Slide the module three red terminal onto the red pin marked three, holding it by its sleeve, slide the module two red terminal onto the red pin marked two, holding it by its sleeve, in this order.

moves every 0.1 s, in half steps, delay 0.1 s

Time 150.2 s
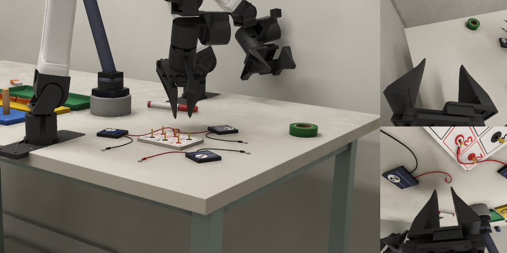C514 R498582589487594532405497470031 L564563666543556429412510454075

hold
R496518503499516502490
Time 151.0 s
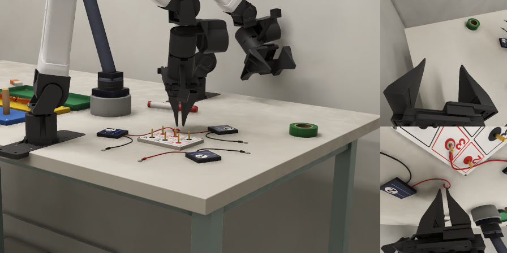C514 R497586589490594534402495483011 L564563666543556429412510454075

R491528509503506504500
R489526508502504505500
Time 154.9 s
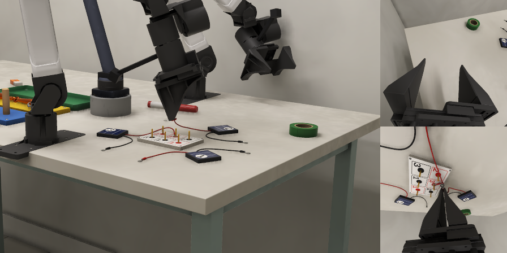C514 R494580574531595497510500599004 L564563666543556429412510454075

R499504484496504494500
hold
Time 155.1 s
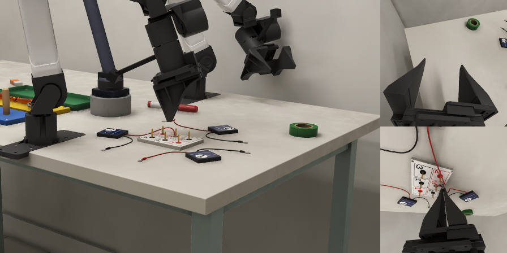C514 R493581574531595497512500599004 L564563666543556429412510454075

hold
hold
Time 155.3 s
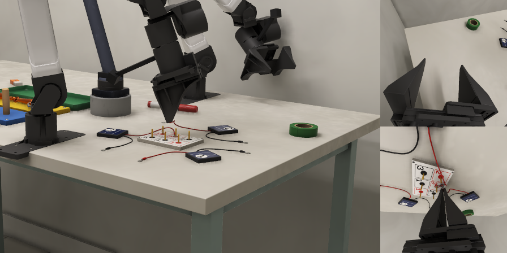C514 R493581573531595496512500599004 L564563666543556429412510454075

hold
R511496488496496491500
R514496487494490490500
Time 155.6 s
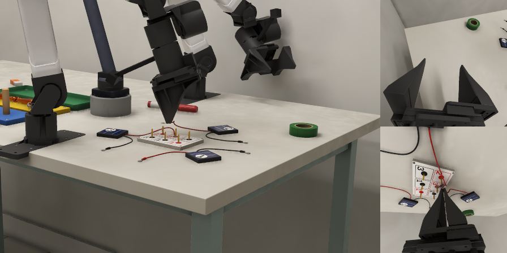C514 R493582573531595496512500599004 L564563666543556429412510454075

R511496488496492491500
hold
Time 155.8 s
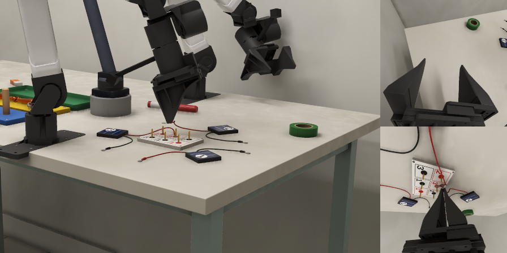C514 R493581573532595496511500599004 L564563666543556429412510454075

R504498488496498494500
hold
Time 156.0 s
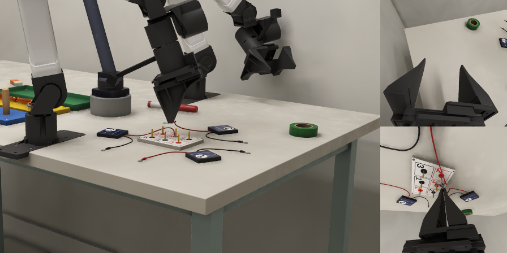C514 R494581573533594496509500600004 L564563666543556429412510454075

R501498489497500496500
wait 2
R502498492500506496500
R503500495500510496500
R498512495499508502500
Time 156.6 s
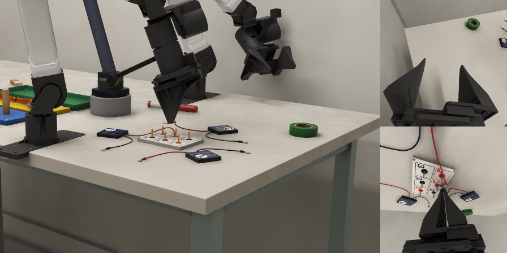C514 R494581573533594496510501600004 L564563666543556429412510454075

R493524492498508508500
R491532491496506512500
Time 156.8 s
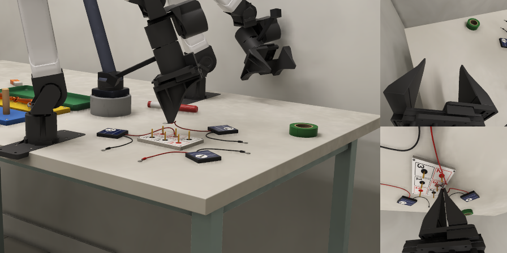C514 R494581573533594496510500599004 L564563666543556429412510454075

R489536490495506513500
hold
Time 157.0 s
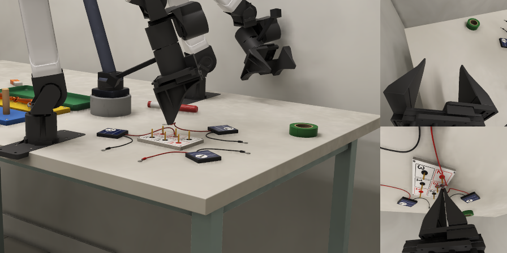C514 R493583573530595496511501599004 L564563666543556429412510454075

R493526492
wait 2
R498508495500506500500
R502494496501502494500
R501492503504490493500
R497492510507478495500
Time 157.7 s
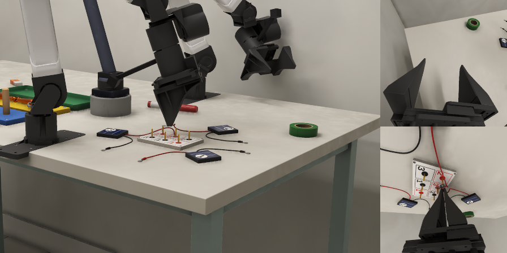C514 R493583573530595496511501599004 L564563666543556429412510454075

R498492508
R500496504505484496500
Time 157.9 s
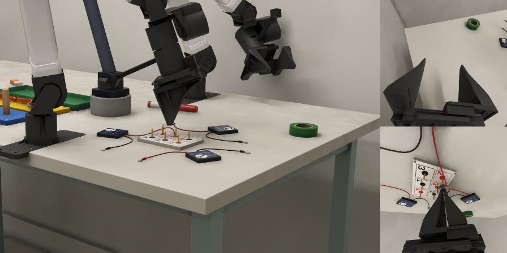C514 R493583573531595497509501600004 L564563666543556429412510454075

hold
hold
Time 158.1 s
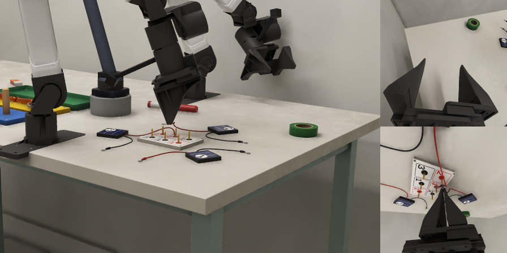C514 R493582573531595499504500600004 L564563666543556429412510454075

R498510499501496503500
R494522499501496507500
R492528498500498509500
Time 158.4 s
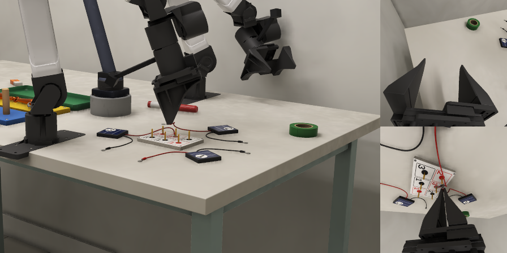C514 R493582573531595499503500600004 L564563666543556429412510454075

R492530498499498511500
R492528498
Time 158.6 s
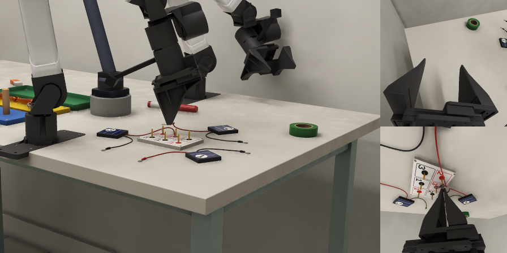C514 R493583573530595499503500600004 L564563666543556429412510454075

R494520499501498507500
hold
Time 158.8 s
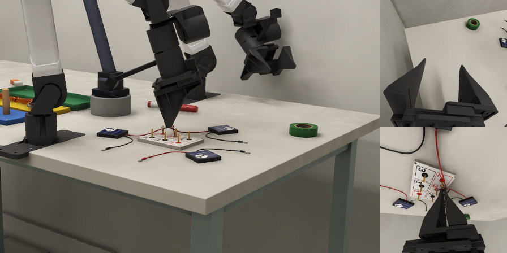C514 R493584573528596499503500600004 L564563666543556429412510454075

hold
R496520498
R498526499502498505500
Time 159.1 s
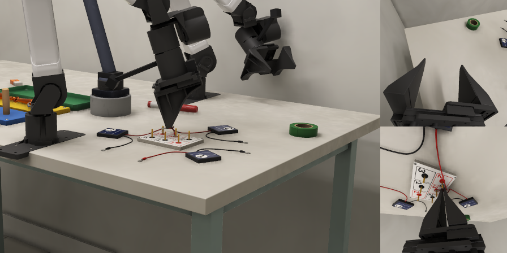C514 R492584573528596499503501600004 L564563666543556429412510454075

R498532499501498507500
R498534499502498510500
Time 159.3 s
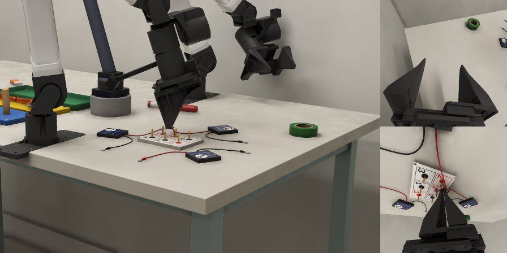C514 R493585573527596499503501600004 L564563666543556429412510454075

R496532500
R494528499500498509500
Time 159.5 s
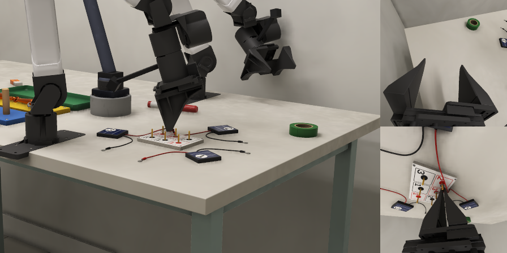C514 R493586574526596498503501600004 L564563666543556429412510454075

hold
hold
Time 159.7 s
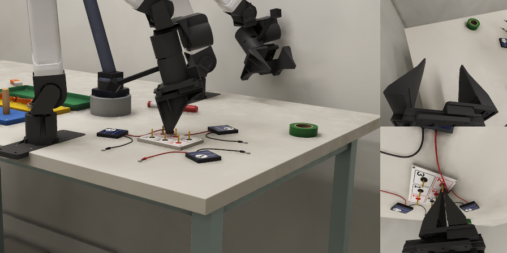C514 R492587574525597498503501600004 L564563666543556429412510454075

hold
hold
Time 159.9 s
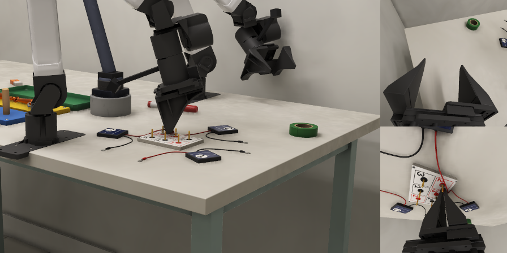C514 R492587573525597498503501600004 L564563666543556429412510454075

R496522498502498505510
R496522498502498505509
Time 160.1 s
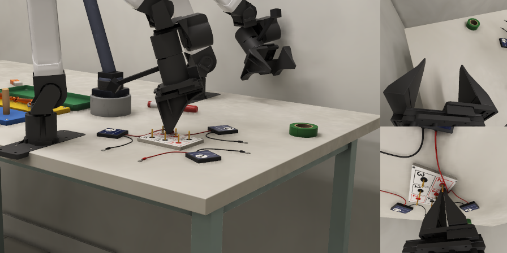C514 R492587573525597498503501600004 L564563666543556429412510454075

R495522502
hold
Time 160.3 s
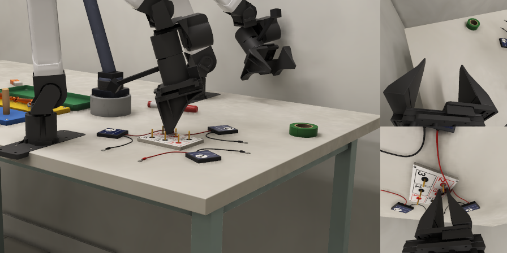C514 R493587573525597498503501600013 L564563666543556429412510454075

R490508502503496508500
R481482502503494511500
R493446505507488499506
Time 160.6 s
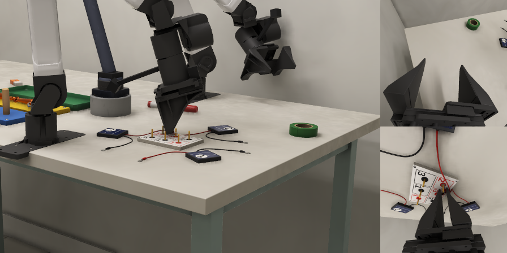C514 R493587573525597498503501600013 L564563666543556429412510454075

R519402512515478476500
R530374499519474454516
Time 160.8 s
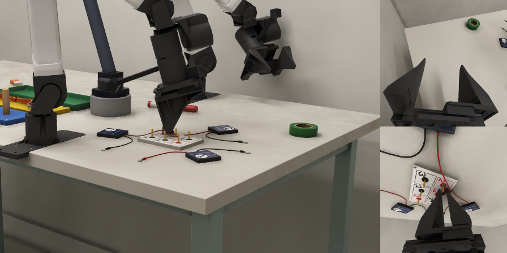C514 R491587573523597498502501600018 L564563666543556429412510454075

R515368474519476440500
R489390447513484444516
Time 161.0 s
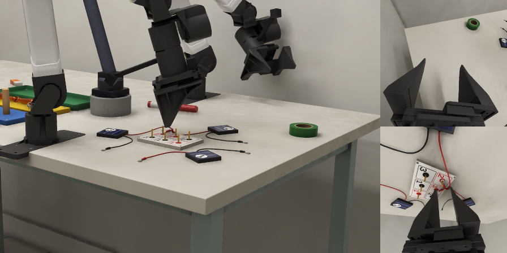C514 R493580574529596503498497600034 L564563666543556429412510454075

R470428431506492458500
R460472442500496478500
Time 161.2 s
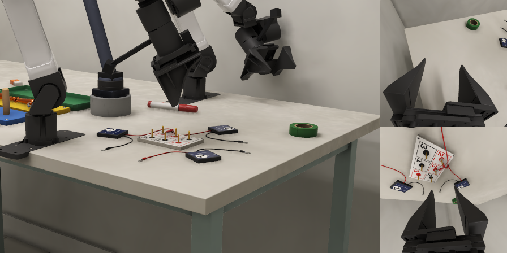C514 R495568570547588508495493600050 L564563666543556429412510454075

R466502465
hold
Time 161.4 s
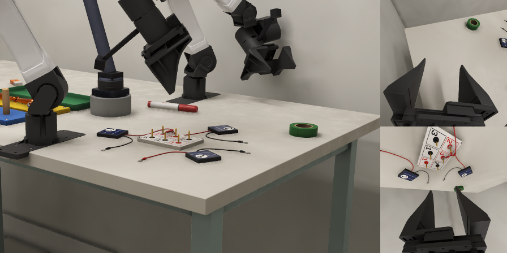C514 R493563564556582507496494600050 L564563666543556429412510454075

hold
hold
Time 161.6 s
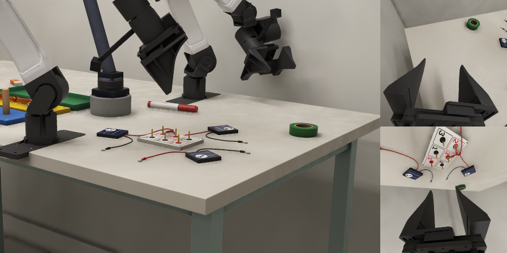C514 R492563562557582507495494600050 L564563666543556429412510454075

hold
R484510501
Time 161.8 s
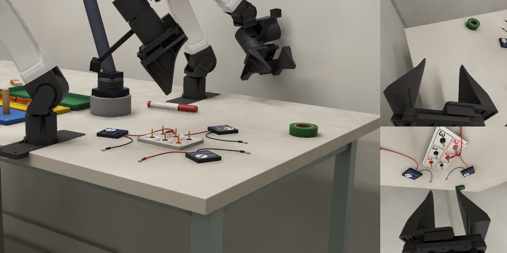C514 R492563563557582508494494600050 L564563666543556429412510454075

hold
hold
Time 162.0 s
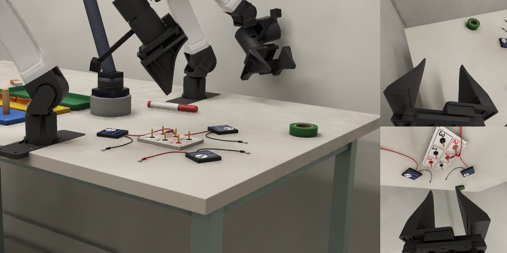C514 R492563563557582508494494600050 L564563666543556429412510454075

hold
hold
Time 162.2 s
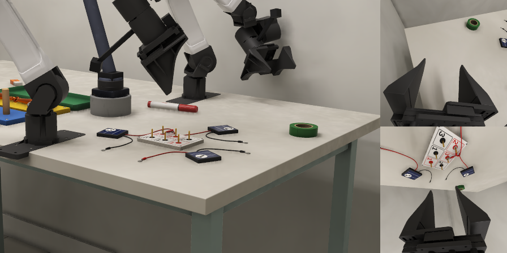C514 R492563563557582508494494600050 L564563666543556429412510454075

hold
hold
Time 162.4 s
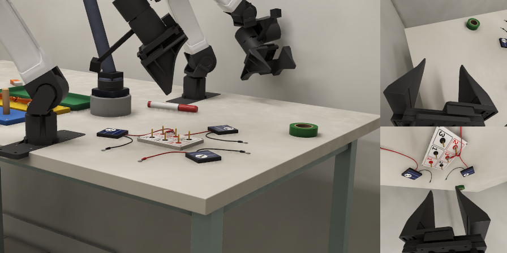C514 R492563563557582508493494600050 L564563666543556429412510454075

hold
hold
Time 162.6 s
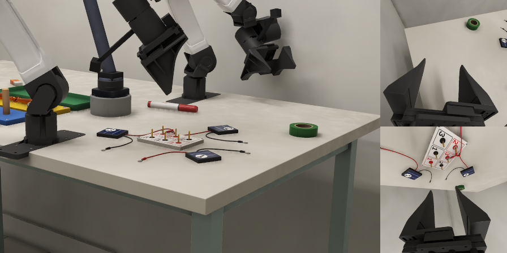C514 R492563563557582508493494600050 L564563666543556429412510454075

done
